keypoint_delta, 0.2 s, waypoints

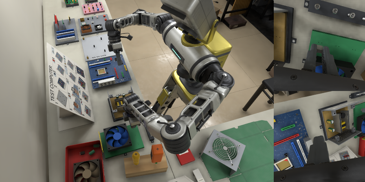R -104 826 828, 15 87 -48, 25 -50 -83, 0. L -26 939 498, -1 100 0, 29 1 -96, 13. Base. Camera 996, 0 80 60, 100 1 0

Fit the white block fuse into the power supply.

R500500500 L489489531497500512504500487 B500500500
